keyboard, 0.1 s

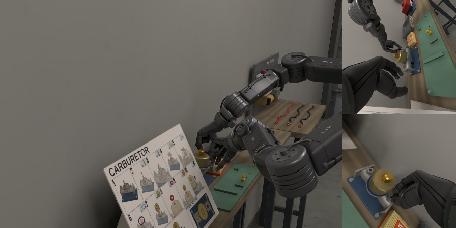R 155 567 1543, 3 100 0, -99 3 17, 6, tips 13 28 104, 20 47 105, 6 48 105, -8 35 50, -18 34 46. L 173 533 1341, -45 89 7, 13 14 -98, 26, tips 12 -20 104, 20 -59 105, 5 -59 105, -8 -34 55, -18 -33 50. Base. Camera 661, 1 27 96, 100 -5 0

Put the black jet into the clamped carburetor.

R> f2 w1 x6 L> x1
